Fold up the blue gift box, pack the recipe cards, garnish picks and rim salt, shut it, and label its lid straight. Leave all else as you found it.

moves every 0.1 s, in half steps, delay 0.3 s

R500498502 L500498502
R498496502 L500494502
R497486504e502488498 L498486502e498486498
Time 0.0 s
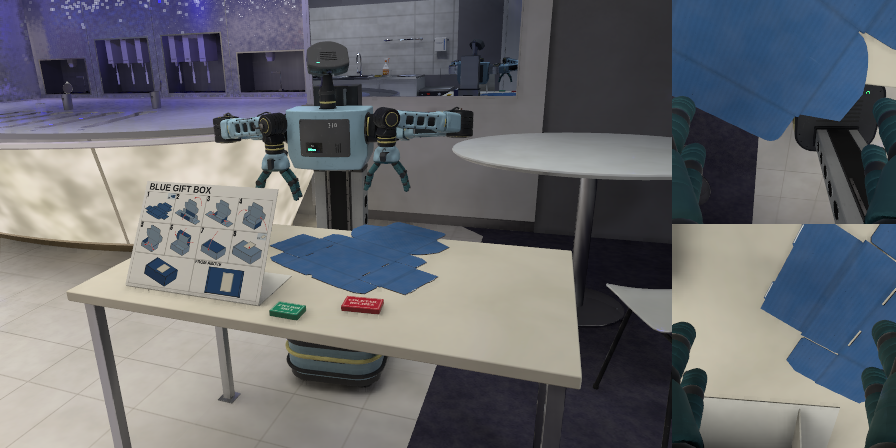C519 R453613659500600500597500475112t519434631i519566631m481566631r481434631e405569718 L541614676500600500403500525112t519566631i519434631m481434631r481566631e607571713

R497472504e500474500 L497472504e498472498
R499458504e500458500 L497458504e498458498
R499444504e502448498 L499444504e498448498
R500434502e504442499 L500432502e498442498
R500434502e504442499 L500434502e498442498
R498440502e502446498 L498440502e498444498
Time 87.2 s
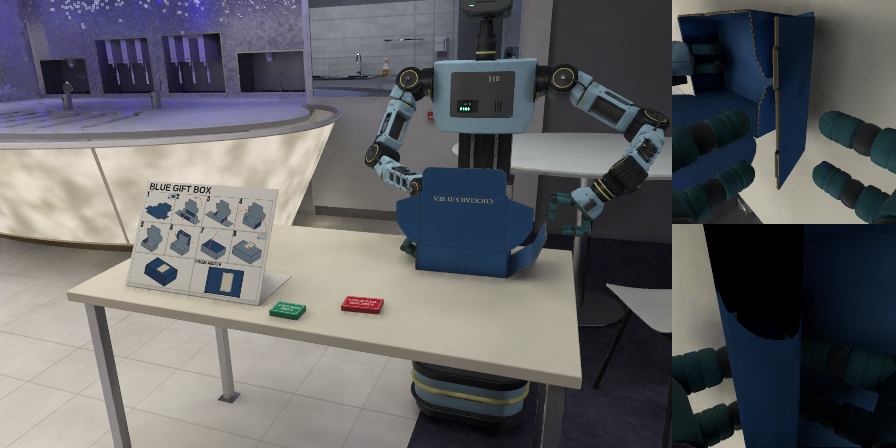C519 R561657619498600500594502467005t519489609i519510608m481510609r481490609e538595690 L645624589432569524566572478037t519527611i519474611m481474611r481526611e724569637

L479592508503500507500
L436544524499500498500
L406496534496500489500
L396466535494500485500
L396456535494500483500e491490482
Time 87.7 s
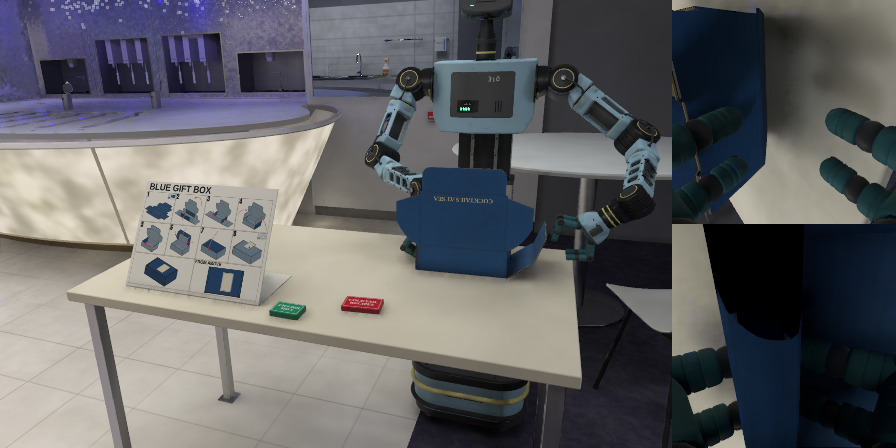C519 R561657619498600500594502467005t519489609i519510608m481510609r481490609e538595690 L648640588427563527560578480047t519531615i519468615m481468615r481532615e717577638

L394460536494500483500e480494475
L398474534492500478500
L406492534488500468500
L426510526485500461500
L449524517484500457500
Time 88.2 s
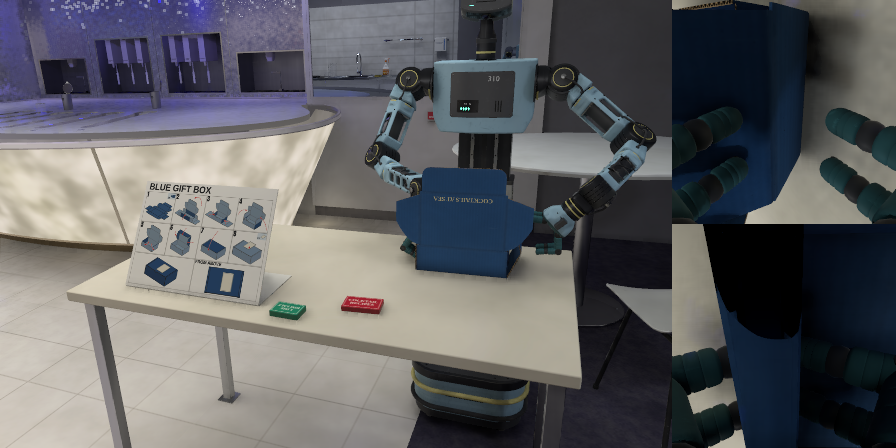C519 R561657619498600500594502467005t519489609i519510608m481510609r481490609e538594690 L628636595434571524567570477047t519532615i519468615m481469615r481532615e715578635

L469530508483500455500m500498501
L480532503484500453500
L488528502484500453500
L490524502484500453500
L492522501482500451500
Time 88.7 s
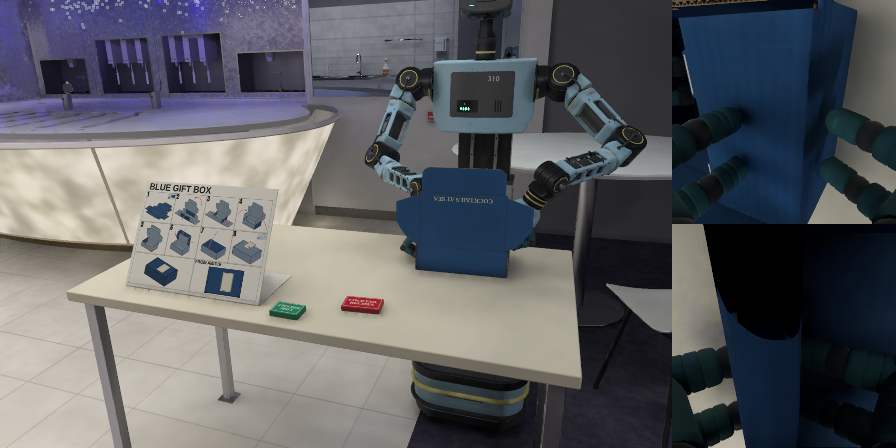C519 R561657619498600500594502467005t519489609i519510608m481510609r481490609e538595690 L614638600455588516583548472047t519532615i519468615m481469615r481532615e704579629

L492524501482502451500
L492522501487500460500
L494514502493500475500
hold
L496506501
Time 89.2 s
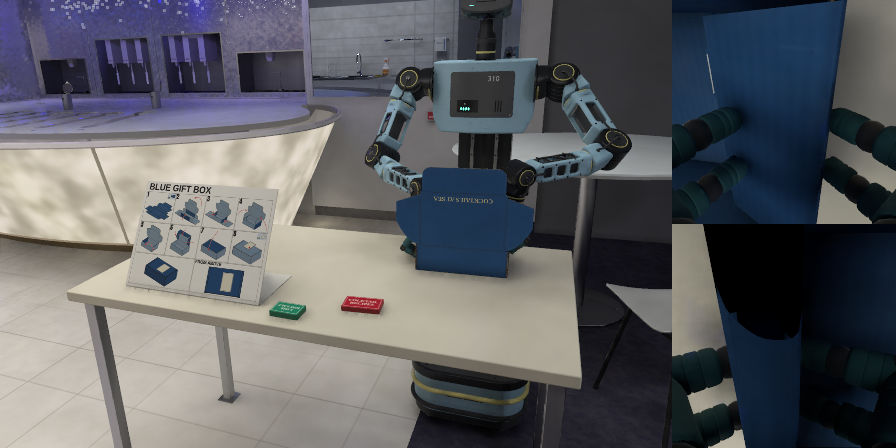C519 R561657619498600500594502467005t519489609i519510608m481510609r481490609e538594690 L613644600491600504594510467047t519532615i519468615m481468616r481532616e688580623

hold
hold
L498506501t500494498i500509497m500508497r500491497
L502508499t500488495i500517493m500517493r500482493
L506510498t500484493i500523489m500524489r500476489
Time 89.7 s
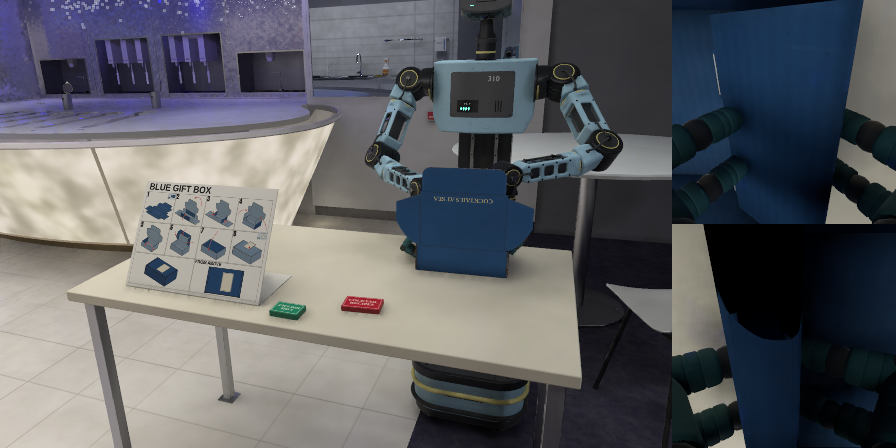C519 R561657619498600500594502467005t519489609i519510608m481510609r481490609e538594690 L613645600498600501595502468047t519532615i519468615m481468616r481532616e686580622

L504510499i500517492m500517492
L500508500t500486489i500512490m500511490r500480484
L498508501t500485490i500509493m500509493r500480485
L498508501t500491495i500503499m500503499r500487492
L499506503t500495499i500500501m500500501r500492496
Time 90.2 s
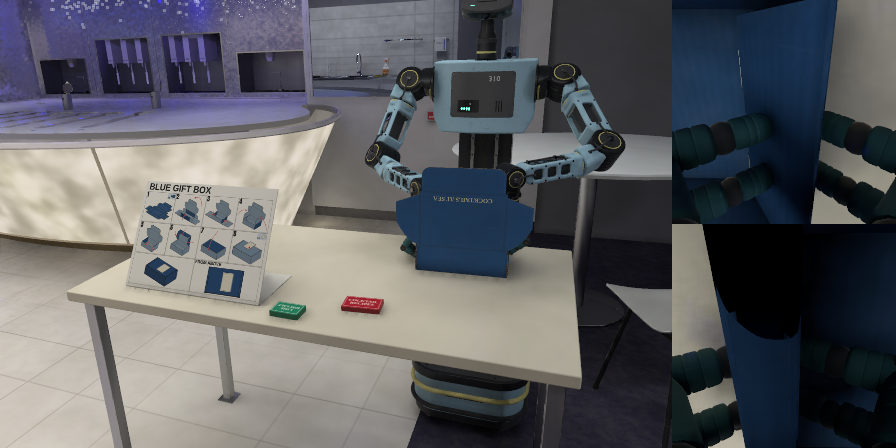C519 R561657619498600500594502467005t519489609i519510608m481510609r481489609e538595690 L616646599499600501595502468015t519520609i519488606m481488607r481519610e687580623

L501506502t500497500i500499502m500499502r500495498
L503508501t500498500i500498502m500498502r500497499
Lt500499500i500497502m500497502r500498499
Lm500497502
Li500497502r500499499
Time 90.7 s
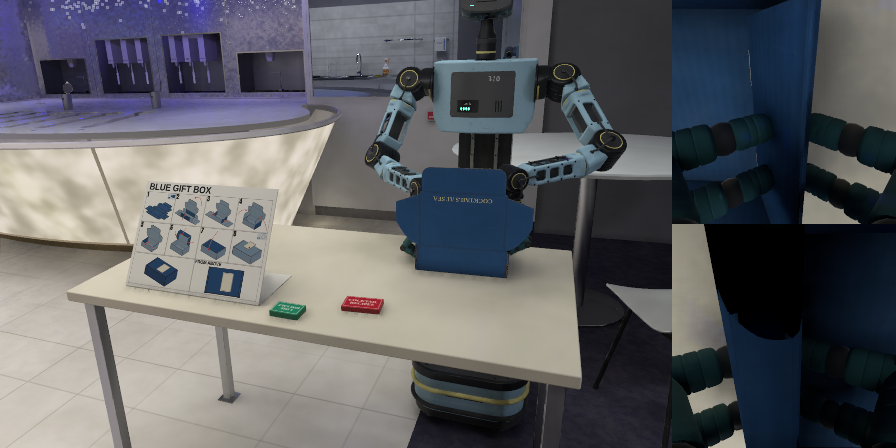C519 R561657619498600500594502467005t519489609i519510608m481510609r481489609e538595690 L616647599498600501595502468014t519517608i519487607m481487607r481517608e688580623

Lm500498501
Lt500501500r500500499
Lr500501500
Lt500498499i500503499m500502499r500497499
L500510500t500494497i500508496m500508496r500491496
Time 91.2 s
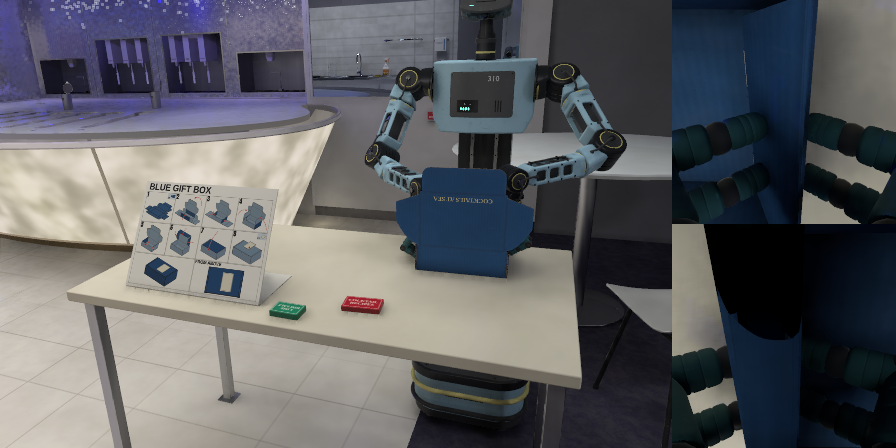C519 R561657619498600500594502467005t519489609i519510608m481510609r481489609e538595690 L617647599498600501595502468017t519517608i519483609m481483608r481517608e688580623

L502516499t500491494i500513491m500513491r500486491
L503518501t500491494i500514490m500514491r500485490
L501520502i500513491r500487492
L501522502r500489493
L501524502t500494496m500511492r500490494
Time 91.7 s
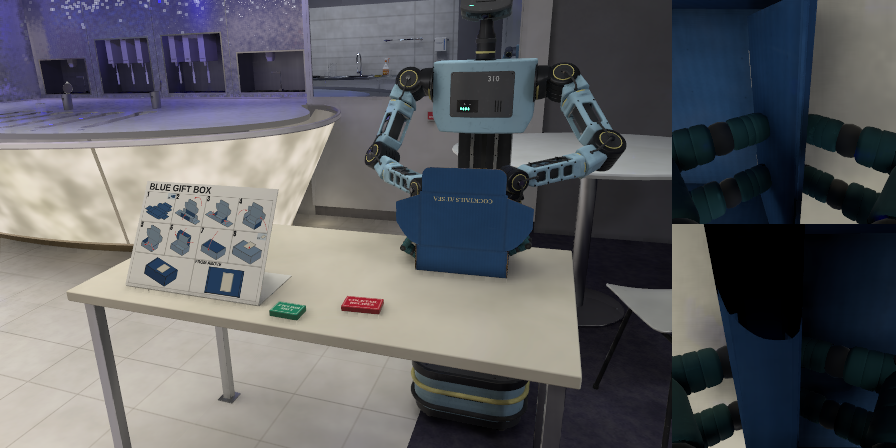C519 R561657619498600500594502467005t519489609i519510608m481510609r481489609e538595690 L617648599498600501595502468012t519514606i519486607m481486607r481514606e688580623

Li500511491m500511491r500489494
hold
hold
hold
L499534503500502494500t500496497i500509494m500509494r500492497
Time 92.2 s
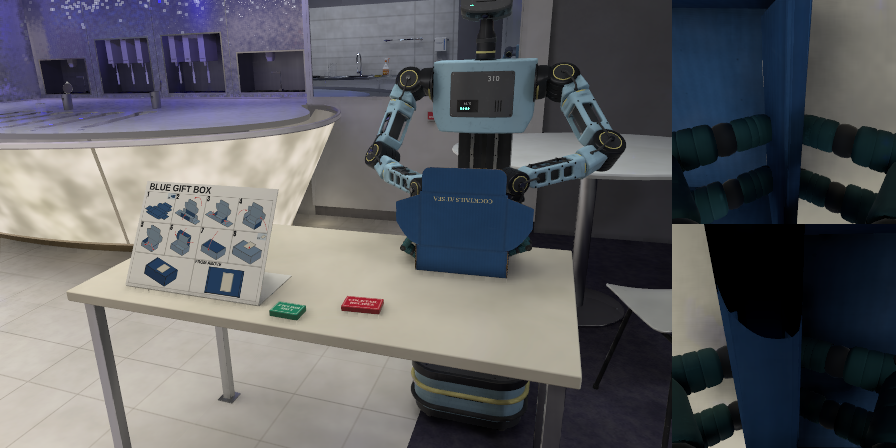C519 R561657619498600500594502467005t519489609i519510608m481510609r481489609e538594690 L617649599498600501595502468008t519512606i519488606m481488606r481512603e688581623

L499550503498502488500t500497498i500507496m500507496r500494499
L499560503498502488500t500498499i500505498m500505498r500496501
L497562503500502489500t500499499i500501501m500501501r500497501
L497556503i500499503m500499503r500498502
L497546503t500499500
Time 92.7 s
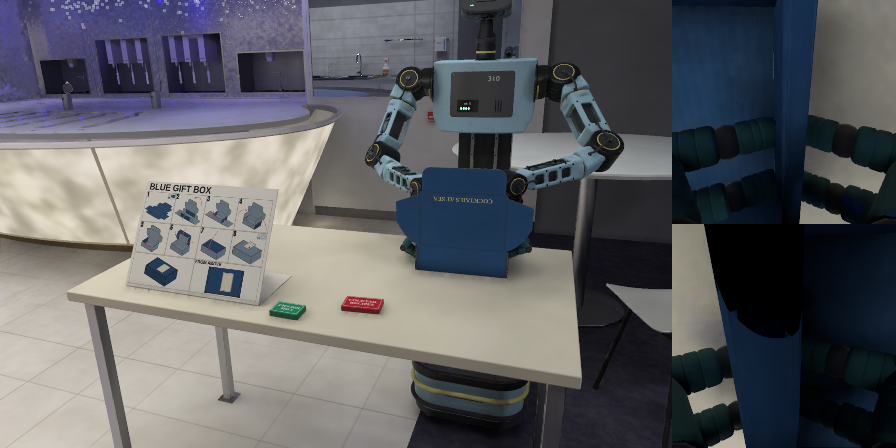C519 R561657619498600500594502467005t519489609i519510608m481510609r481489609e538594690 L618652599502600499595498468005t519512606i519491602m481491602r481512602e687581623

L497540503502502499500t500499500i500499502m500499502
L498542505
L498542505r500498501
Lt500499500
hold
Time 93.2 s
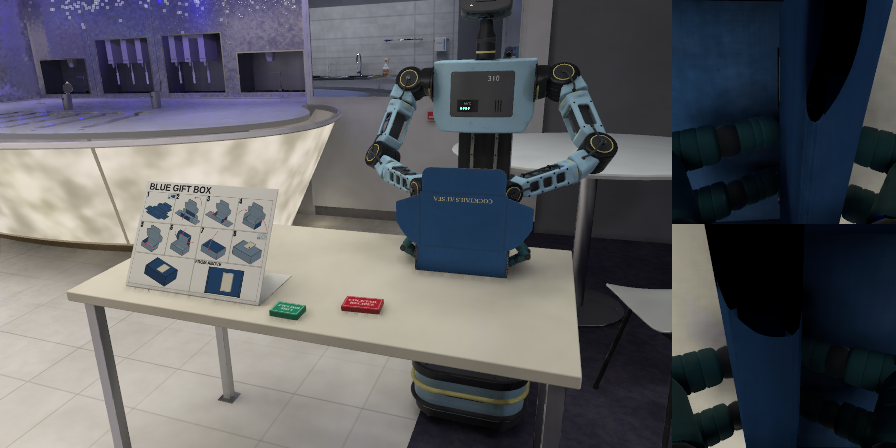C519 R561657619498600500594502467005t519489609i519510608m481510609r481489609e538594690 L618657598505600498594494468007t519513606i519490604m481490605r481513604e683583624

Lt500499500
hold
Li500499501
R498516501t500502499i500497498m500497498r500503498 L501526502t500499500r500498500
R500502500t500500501i500501500m500501500r500501500 L501512502t500499500i500500499r500500499
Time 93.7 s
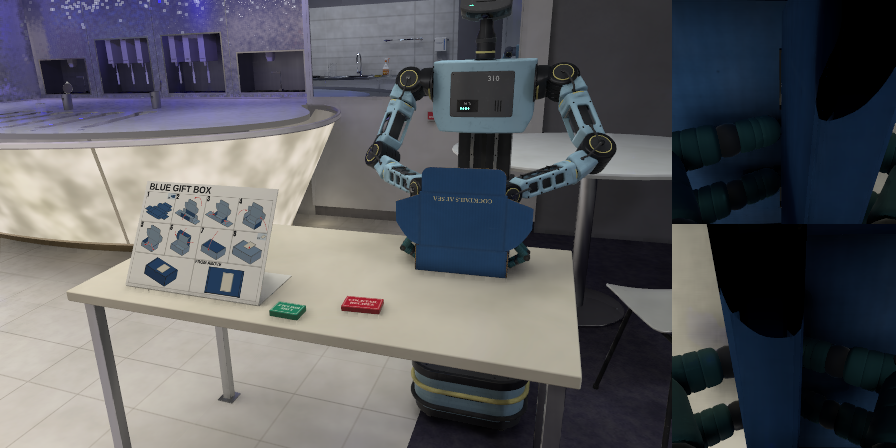C519 R561657619498600500594502467005t519489609i519510608m481510609r481489609e538594690 L617658599505600498594494467008t519514606i519490605m481490605r481514605e683583624

R499492498t500498500i500502500m500502500r500498500 L501502502t500502500i500498500m500498500r500502500
R499488498t500496500i500504500m500504500r500496500 L501494502t500504500i500496500m500495500r500504500
R500488500t500490499i500510499m500511499r500489499 L501492502t500510502i500488503m500488503r500509504
R501490502t500484502i500516502m500516502r500484502 L503492503t500513505i500486505m500486505r500513507
R501480504t500488503i500513503m500513503r500487503 L504482505503500503500t500509505i500488506m500488506r500509506
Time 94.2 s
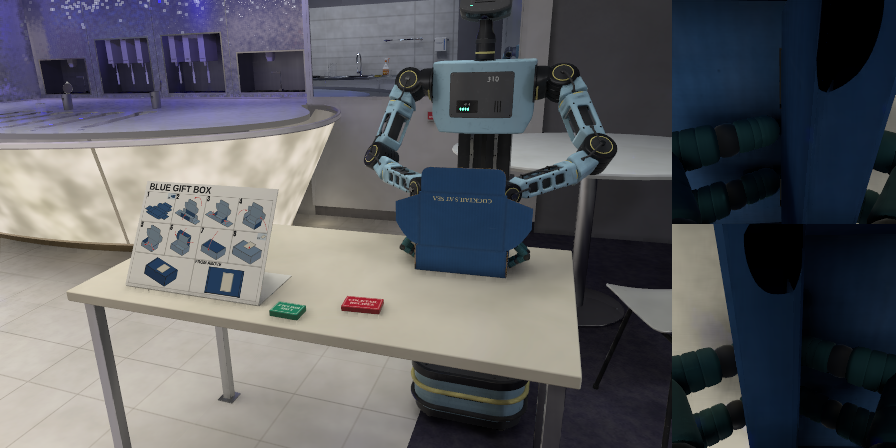C519 R561657619498600500594502467008t519488609i519512609m481512609r481488609e537595691 L617657599505600498594494467010t519516607i519489605m481489605r481516605e683583624

R499462503499500496500 L504464505504500509500t500504503i500492504m500492504r500505503
R498434501t500498501m500503501r500497501 L503438501504500511500
R500408500499498496500 L504412499504500511500
R500390500 L504390499
R501380502 L504376499i500499501m500499501
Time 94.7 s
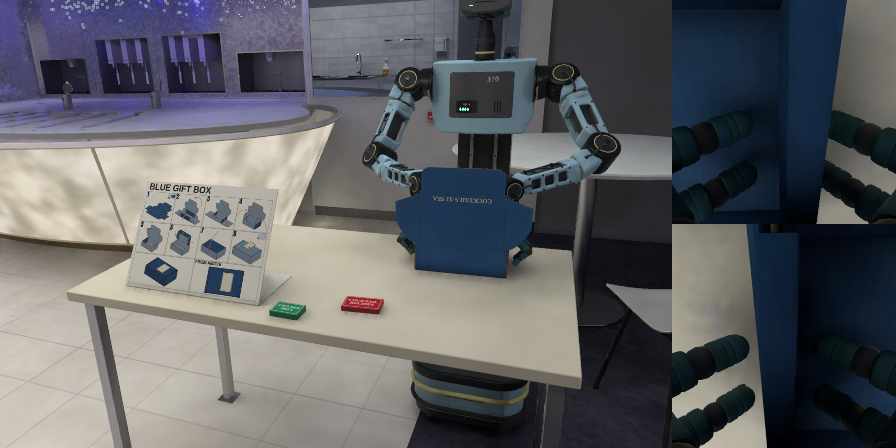C519 R561652619499600500594501467038t519473612i519527611m481527612r481473612e536594691 L617653599502600500594498467037t519527612i519475611m481475611r481527611e686582624

R501398502 L503394501
R499436503 L501434502
L501472502
hold
hold
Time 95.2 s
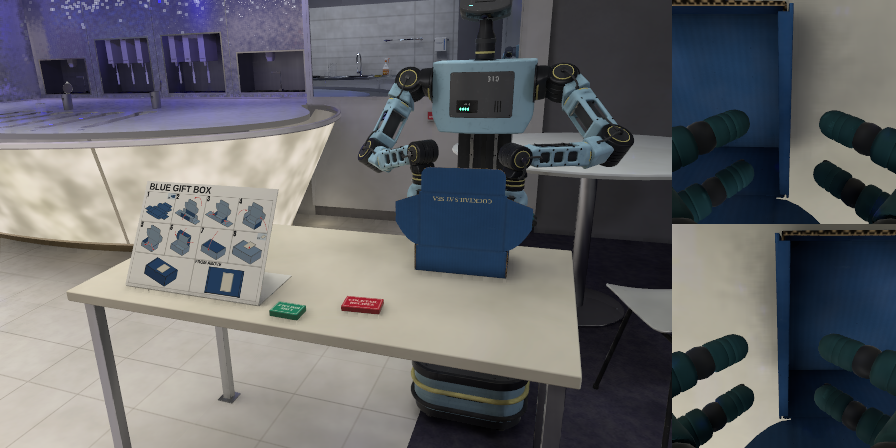C519 R561629619500600499595500468039t519472612i519527612m481527612r481473612e532590688 L618630598498600501594502467038t519527612i519473612m481473612r481527611e692576620

hold
hold
hold
L501500504
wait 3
Lr500501500
Lt500505506i500495506m500495506r500505506
Lt500517515i500483515m500483515r500517516
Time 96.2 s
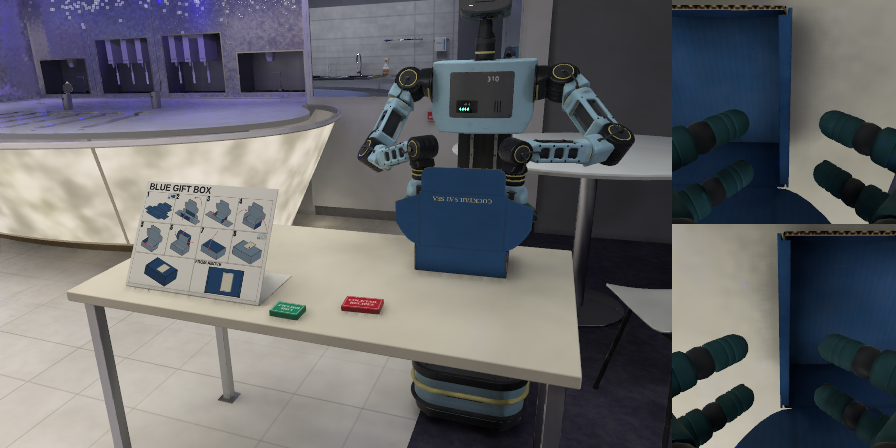C519 R561628618500600500595500468039t519472612i519527612m481527612r481473612e532590688 L618629598499600502594502467038t519527612i519473612m481473612r481527611e692575620

Lt500530518i500470518m500470518r500530519
Lt500532513i500470514m500470514r500530515
Li500480507m500480507r500520507
Li500488502m500488502r500513501
Lt500503500i500493500m500493500
hold
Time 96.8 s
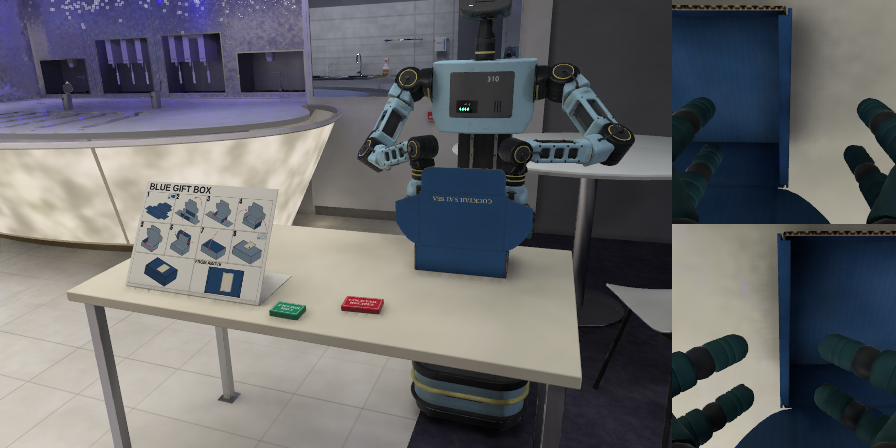C519 R561628618500600500595500468039t519472612i519527612m481527612r481473612e532590688 L618629598499600502594502467100t519560631i519444631m481444631r481556631e692576620

Lr500502500
Rt500495506i500505506m500505506r500495506
Rt500483515i500517515m500517515r500483515
Rt500471518i500530519m500530519r500470519
Rt500468513i500530515m500530515r500470515
Ri500520507m500520507r500480507
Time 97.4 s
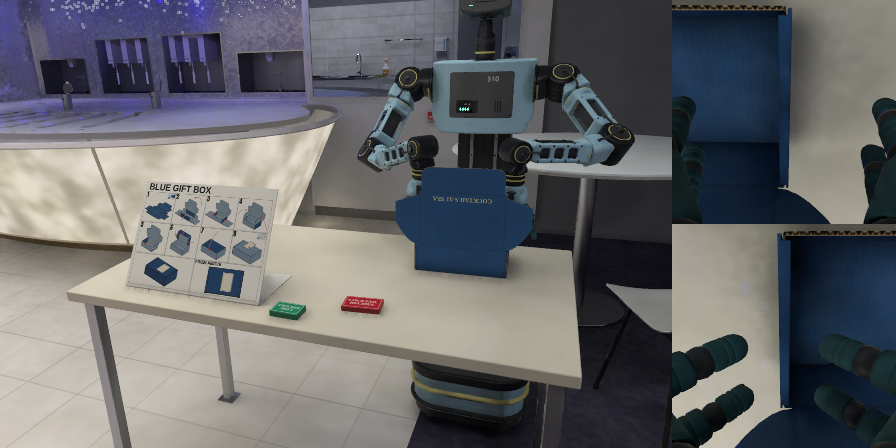C519 R561628618500600500595500468041t519471613i519528613m481528613r481472612e532590688 L618629598499600502594502467112t519566631i519434631m481434631r481566631e692576620

R501498502t500490501i500513501m500513501r500487501
Rt500497500
hold
R501492504500506500500i500502500m500502500r500498500 L507494502500496500500t500494500i500506500m500506500r500494500e507492495
R501452513500532500500e483484489 L541468495500482500500t500488500i500512500m500512500r500488500
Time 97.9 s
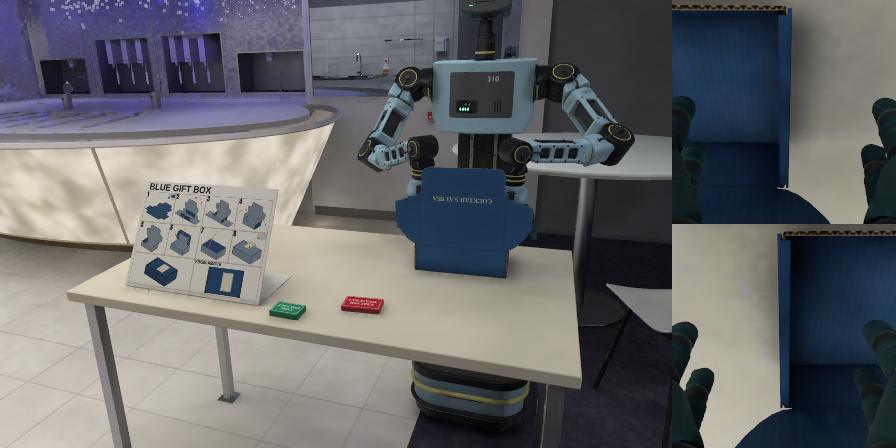C519 R561628618500600500595500468111t519435631i519561632m481562632r481438632e532590688 L618629598499600502594502467112t519566631i519434631m481434631r481566631e692576620

R501406521500562500500e462464480 L579440489500464500500t500489500i500512500m500512500
R502370527500584500500e444440472 L608416485500452500500t500489500i500511500m500511500r500490500
R502358533502594499500e431414464 L620408483501446497500t500500499i500501500m500501500r500500499
R500354534502596499500e424390463 L621406482501444497500t500496500i500506501m500506501r500494501
R498356535502596499500e426374464 L620408478503442497500t500496500i500504500m500504500r500497500
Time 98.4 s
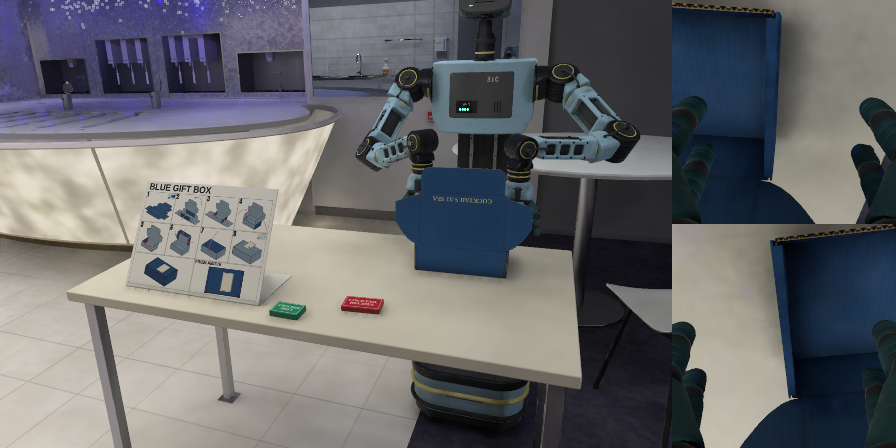C519 R561621620500600499589500454112t519434631i519566631m481566631r481434631e530588687 L623625597498600501597502475096t519556632i519443631m481443631r481557632e697573620

R498354535502596499500e435368469 L616412469503442497500i500503500m500504500r500496500
R500354534503598497500e448368475 L613418459503442497500i500502499m500503499r500497499
R501358530503598497500e461368481 L604428448501436497500i500501500m500501500r500499500
R501364521501598497500e475374484 L596438436501430497500t500494500i500508500m500508500r500492500
R506382500499598496500e488374485 L585448425501426497500t500499500i500502500m500502500r500498500
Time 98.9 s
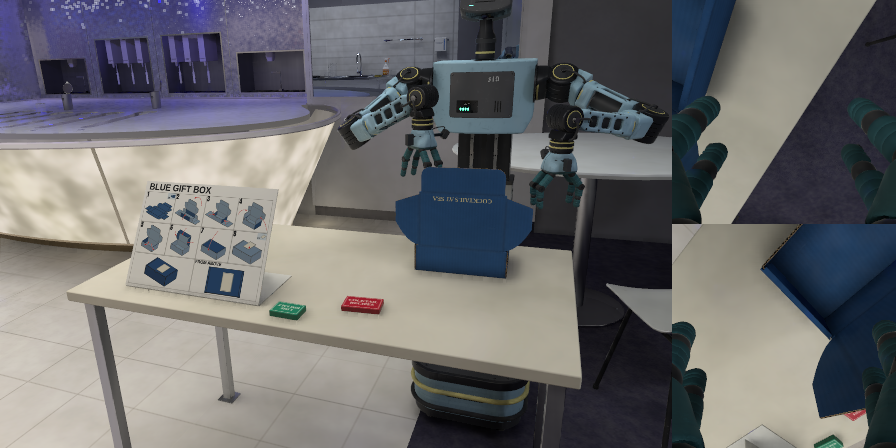C519 R561591626499600499539499408112t519434631i519566631m481566631r481434631e515567680 L648606593498600501599502516082t519549631i519451632m481451632r481550632e717561626

R510404475496598495500e498380488 L580456416501426497500t500501500i500500499m500499500r500500499e504482499
R515432443490598491500e508386488 L577460409501424497500e488490485
R518456418486598490500e520396484 L577462404501424497500i500498500r500502500
R522472395481598490500e534426470 L576462403501424497500i500499500
R526484381477598490500e546454457 L572464408499428496500
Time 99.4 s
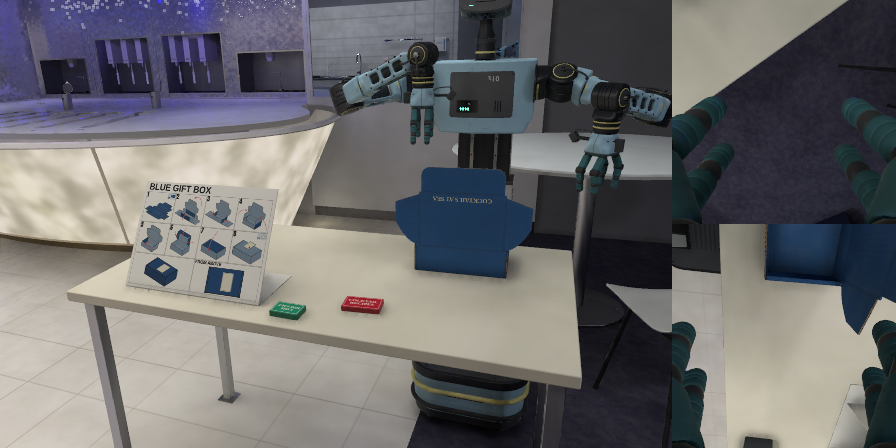C519 R562565628500600498469498405112t519434631i519566631m481566631r481434631e510540676 L668593579498600502579500561076t519546631i519454631m481455631r481546631e724553629

R527490374477598490500e555478447 L558470427499440496500
R529492374475598490500e565484441 L540478448499458496500
R529492374475598490500e575486439 L522488473497476497500
R529494374476598492500e588486439 L509494490
R529494374476598492500
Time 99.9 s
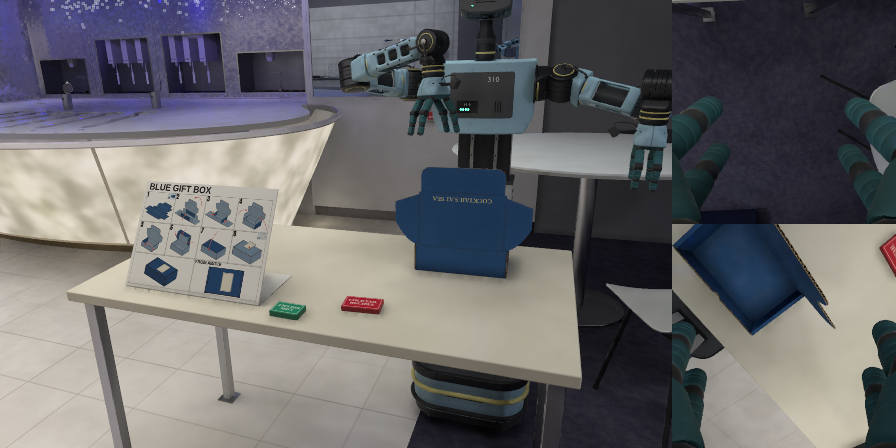C519 R567559606501599486414494450112t519434631i519566631m481566631r481434631e517525669 L684585559498600503537498593079t519548631i519452631m481452631r481548631e719552623

R527494381476594492500
R519496416481566494500 L499498503500500500500
R509498456489536498500
hold
hold
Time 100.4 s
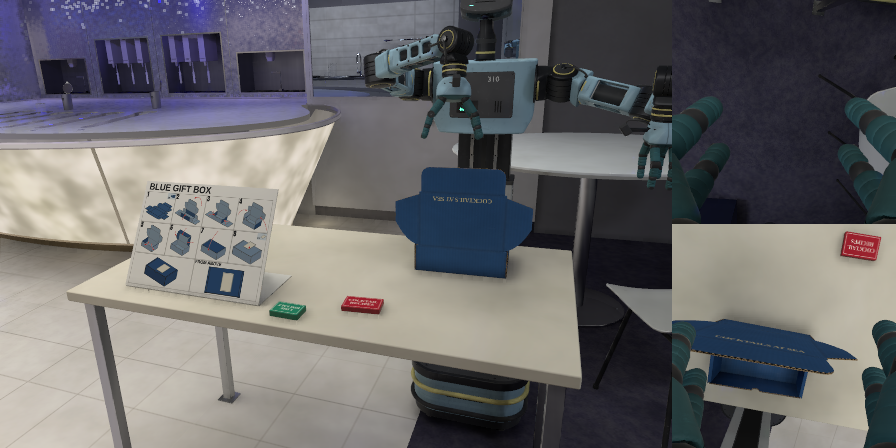C519 R574557576491596473403498526112t519434631i519566631m481566631r481434631e541522654 L687584555499600502527499596079t519548631i519452631m481452631r481548631e717551622

hold
hold
hold
hold
R501498502
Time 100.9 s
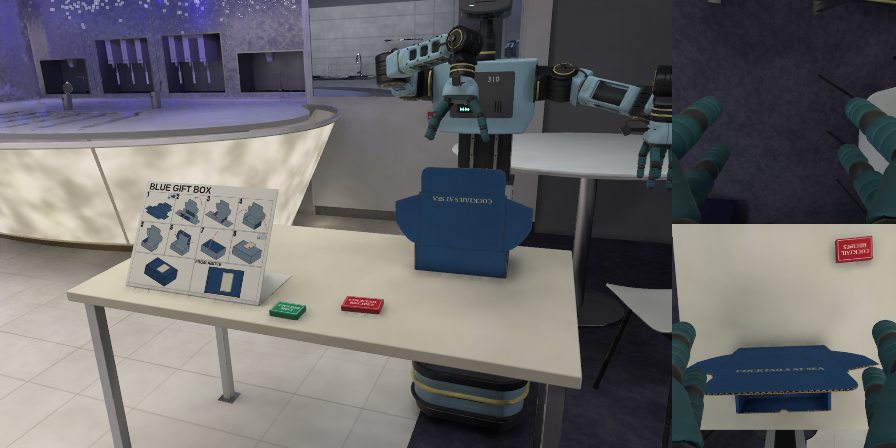C519 R574557573489595471406500535112t519434631i519566631m481566631r481434631e543522653 L687584555499600502527499596079t519548631i519452631m481452631r481548631e717551622

hold
hold
hold
R500500504
B501497500
B503491500
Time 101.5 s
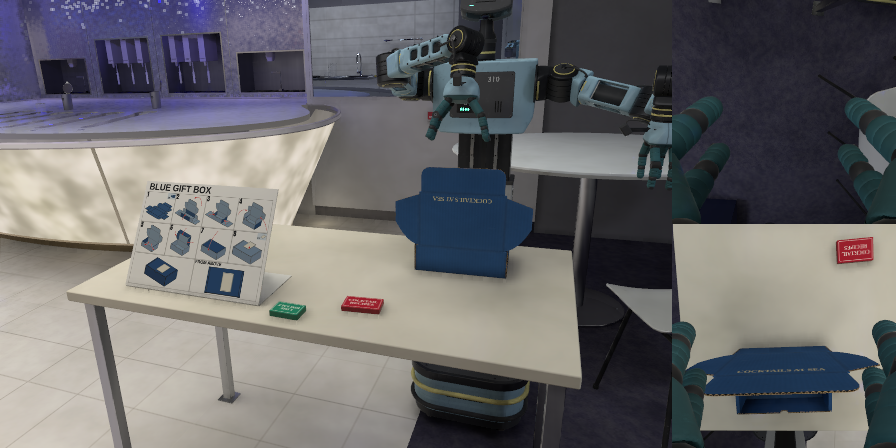C519 R575557572489595471406500535112t519434631i519566631m481566631r481434631e543521653 L687584555498600502527499596079t519548631i519452631m481452631r481548631e717551622

B506485500
B509478500
L493498503 B511472500
B513466500
B515461500
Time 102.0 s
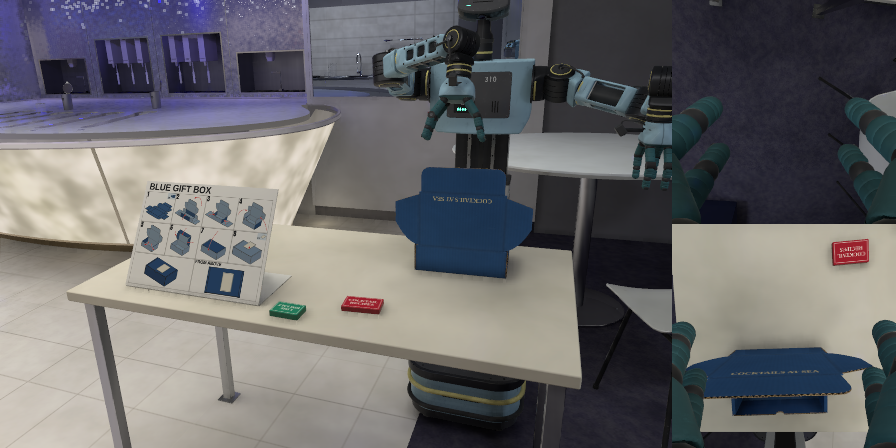C519 R569557572489595471406500535112t519434631i519566631m481566631r481434631e536522653 L681584555498600502527499596079t519548631i519452631m481452631r481548631e711551621

B517456500
B519451500
B521447500
B522443500
B523439500
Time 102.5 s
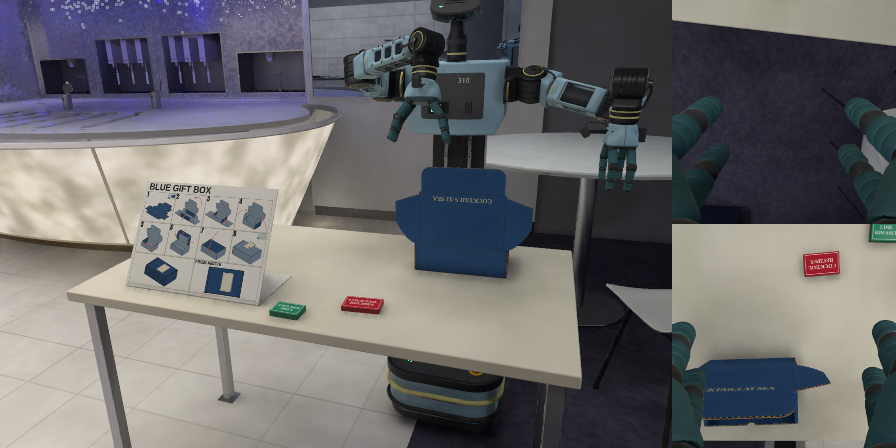C519 R549557572489595471406500535112t519434631i519566631m481566631r481434631e519522653 L661584555498600502527499596079t519548631i519452631m481452631r481548631e693551621

B524436500
R498498505 B525434500
B526432500
B527431500
B527431500
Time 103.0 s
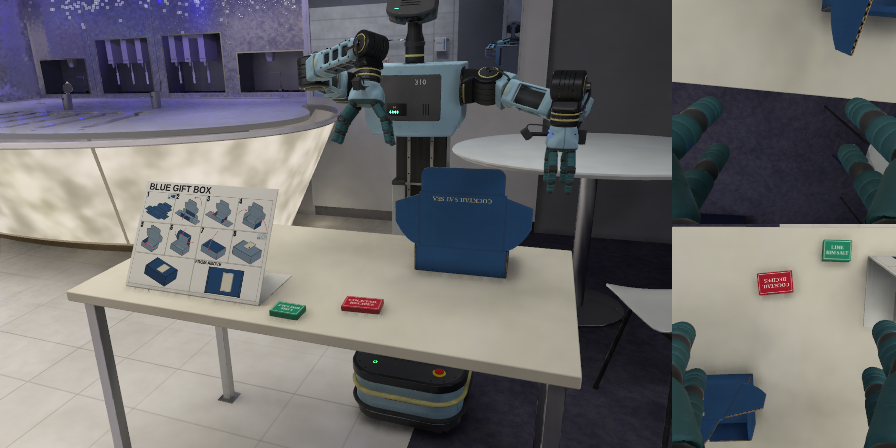C519 R510557572489595471406500535112t519434631i519566631m481566631r481434631e478522653 L622584554498600502527499596079t519548631i519452631m481452631r481548631e652551621

B527431499
B526432499
B526433500
B525435500
B524437500
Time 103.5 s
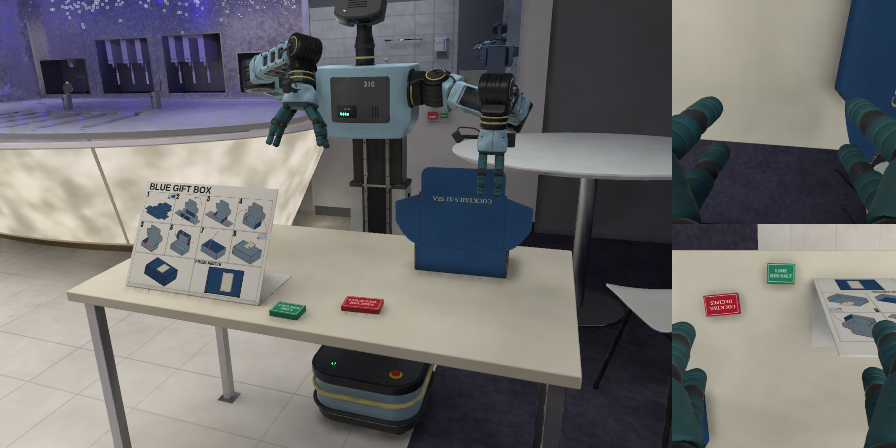C519 R474557571489595471406500535112t519434631i519566631m481566631r481434631e446522652 L586584554498600502527498596079t519548631i519452631m481452631r481548631e620551620

B523440500
B522444500
B520448500
B518453500
B516458500
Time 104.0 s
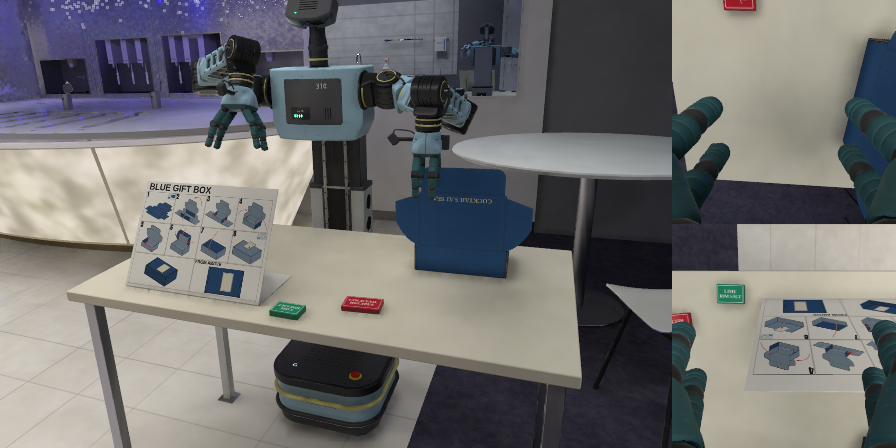C519 R438557571489595471406500535112t519434631i519566631m481566631r481434631e410522652 L550584553499600502527498596079t519548631i519452631m481452631r481548631e584551620

B514463500
B512468500
B510474500
B508481500
B506487500
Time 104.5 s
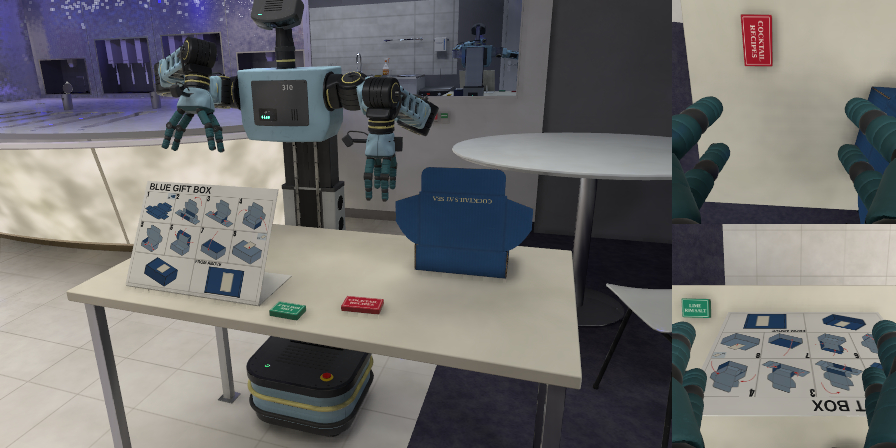C519 R413557571489595471406500535112t519434631i519566631m481566631r481434631e383522652 L525584553499600502527498596079t519548631i519452631m481452631r481548631e558551620

B503493500
hold
hold
hold
hold
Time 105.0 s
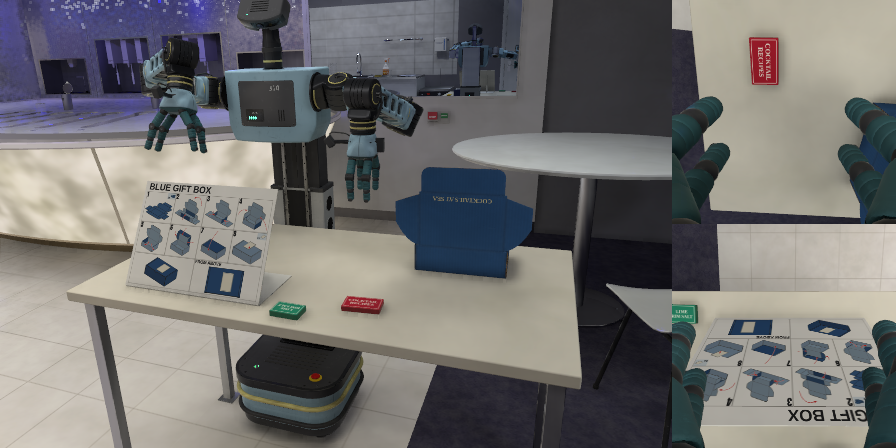C519 R404557570489595471406500535112t519434631i519566631m481566631r481434631e373522651 L516584553499600502527498596079t519548631i519452631m481452631r481548631e547551620

hold
hold
hold
hold
L497548497
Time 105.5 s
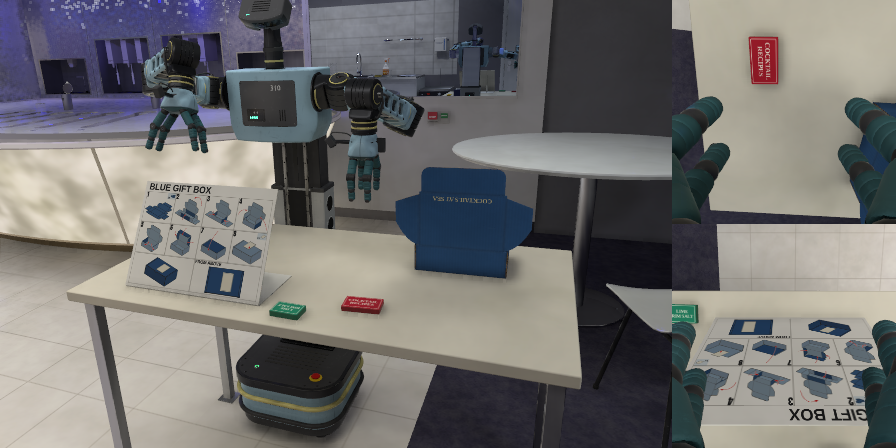C519 R405557570489595471406500535112t519434631i519566631m481566631r481434631e373522651 L517584553499600502527498596079t519548631i519452631m481452631r481548631e547551620

L493600488
L491640482497500499500
L490652480
L490654480
L491654482
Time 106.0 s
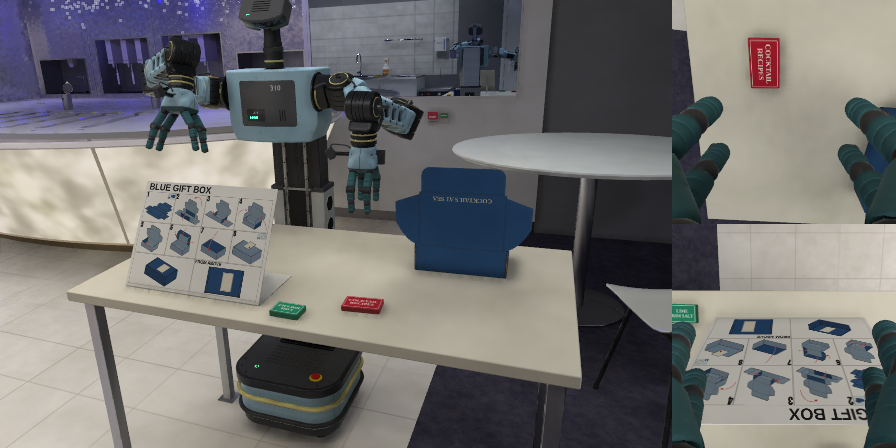C519 R405557571489595471406500535112t519434631i519566631m481566631r481434631e373522651 L516594552498600502527498596080t519548631i519452631m481452631r481548631e547553620

L493652481495500498500
L491644482
L493602488
L496554495
L498516501497502499500
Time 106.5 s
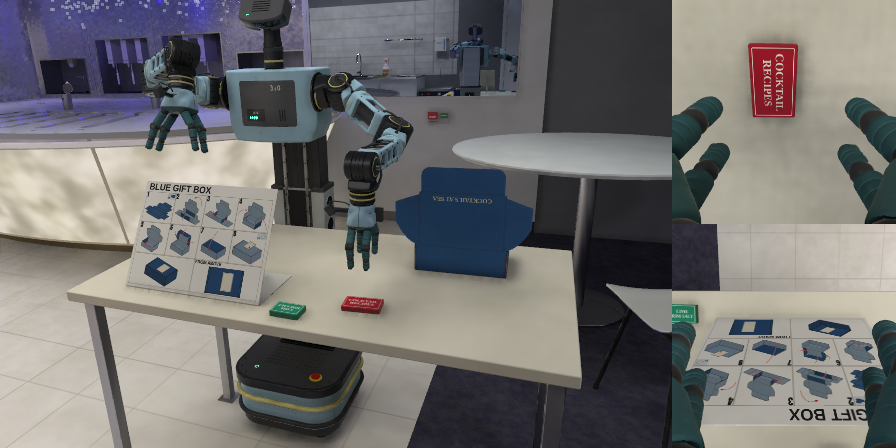C519 R405557570489595471406500535112t519434631i519566631m481566631r481434631e373522651 L515630546499600501526499596080t519548631i519452631m481452631r481548631e537565619

hold
L500498504
hold
hold
hold
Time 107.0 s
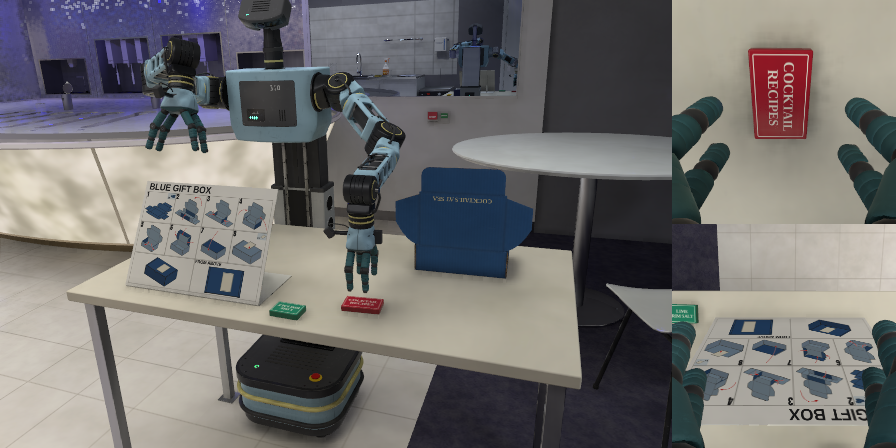C519 R405557570489595471406500535112t519434631i519566631m481566631r481434631e373522651 L514637545500600500527500596080t519548631i519452631m481452631r481548631e534567618

L499496503
hold
L497496503
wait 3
L499524503
L498550501500498500500
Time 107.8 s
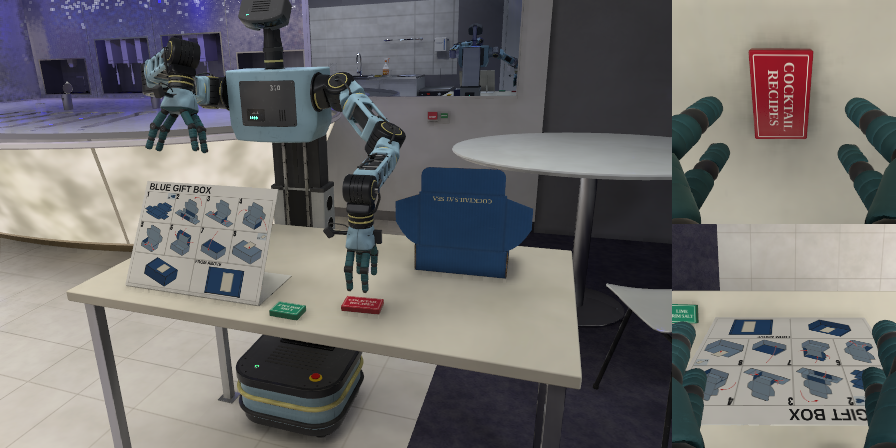C519 R405557570489595471406500535112t519434631i519566631m481566631r481434631e373522651 L514637545500600500527500596080t519548631i519452631m481452631r481548631e535567618

L498564501
L496560501
L499554503
L499548503497500499500
L500532504
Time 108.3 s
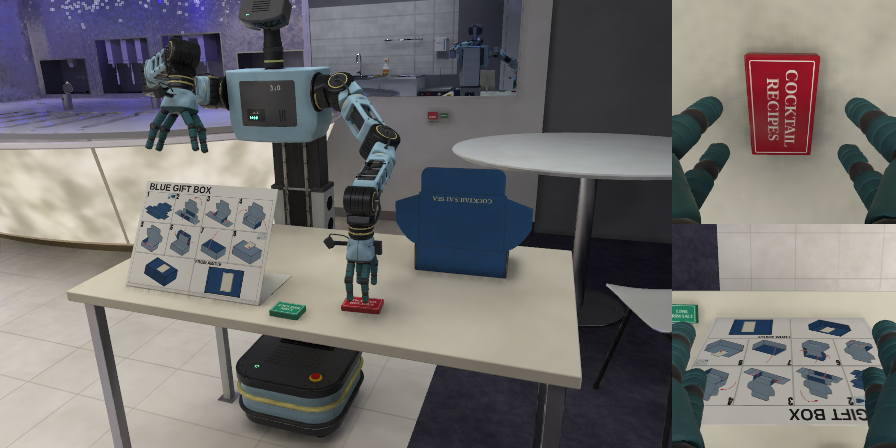C519 R405557570489595471406500535112t519434631i519566631m481566631r481434631e373522651 L514645545500600501526499596080t519548631i519452631m481452631r481548631e531569617

L500516504
hold
hold
hold
Lt500495500i500506500m500505500r500495500
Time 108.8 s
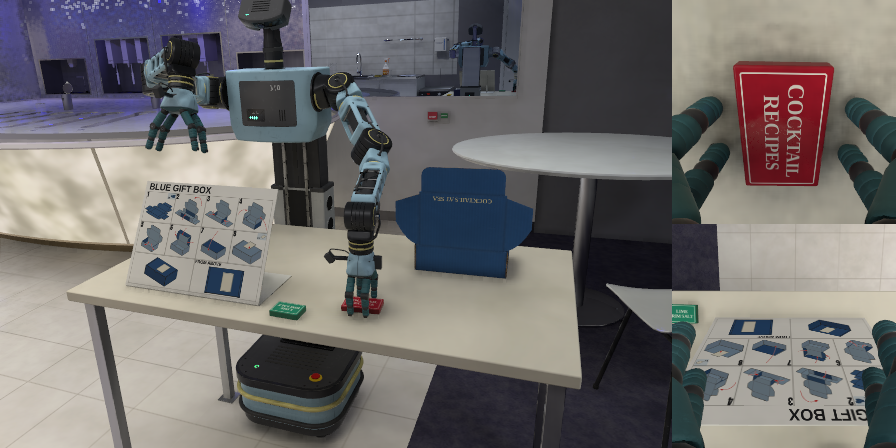C519 R405557570489595471406500535112t519434631i519566631m481566631r481434631e373522651 L514653545500600500526500596080t519548631i519452631m481452631r481548631e525572617

Lt500489500i500512500m500511500r500489500
Lt500489500i500512500r500489500
Lt500489500i500512500m500511500r500489500
Lt500489500i500511500m500511500r500488500
Lt500495500i500505500m500510500
Lt500495499i500508499m500507499r500494499
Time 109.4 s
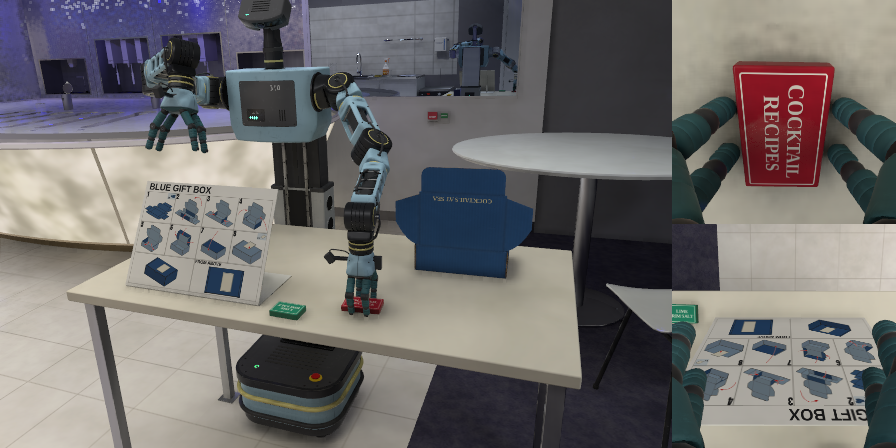C519 R405557570489595471406500535112t519434631i519566631m481566631r481434631e373522651 L514653545500600500526500596060t519538631i519462631m481461632r481539631e525572617

Lt500490498i500518497m500516497r500485497
Lt500484496i500526493m500524494r500477494
Li500525494
Lr500478495
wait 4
L499496503
L499488503
L498460505
L498424507e547478506
L497390516e568468510
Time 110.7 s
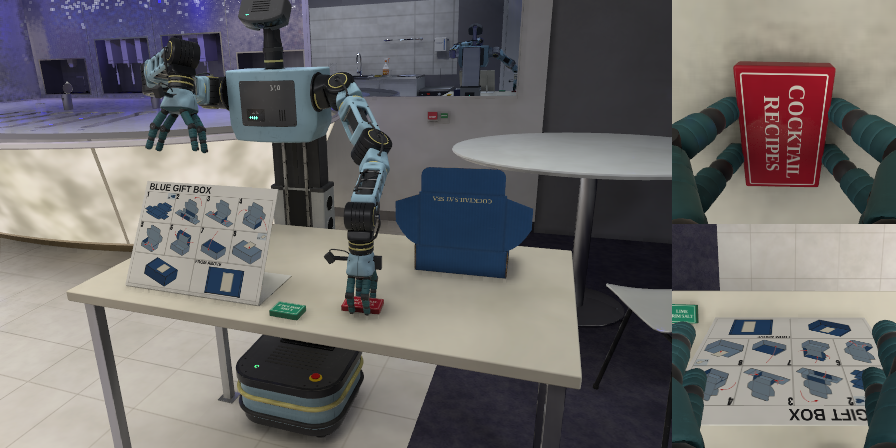C519 R405557570489595471406500535112t519434631i519566631m481566631r481434631e373522651 L514653545500600500526500596052t519534631i519466631m481465631r481534631e525572617

L498368529
L495354543
L494346552
L496344562
L498350574
